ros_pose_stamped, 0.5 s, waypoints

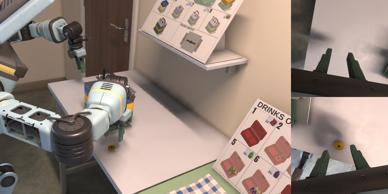R 464 -334 69, 1 1 -100, 52 -85 0, 50. L 552 202 107, 20 1 -98, 3 -100 0, 36. Base. Camera 46 -1097 711, 51 72 -48, 84 -54 9
right_pose: {position: {x: 0.4645, y: -0.3344, z: 0.0686}, orientation: {x: -0.963, y: -0.270, z: -0.004, w: 0.003}}
right_gripper: {position: 0.0497}
left_pose: {position: {x: 0.5525, y: 0.2025, z: 0.1070}, orientation: {x: -0.995, y: -0.015, z: -0.098, w: 0.002}}
left_gripper: {position: 0.0364}
base: {forward: 0.0000, left: 0.0000, turn_left: 0.000}

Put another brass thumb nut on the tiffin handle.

right_pose: {position: {x: 0.4606, y: -0.3385, z: 0.0582}, orientation: {x: -0.965, y: -0.261, z: -0.003, w: 0.003}}
left_pose: {position: {x: 0.5527, y: 0.2027, z: 0.1070}, orientation: {x: -0.995, y: -0.016, z: -0.098, w: 0.003}}
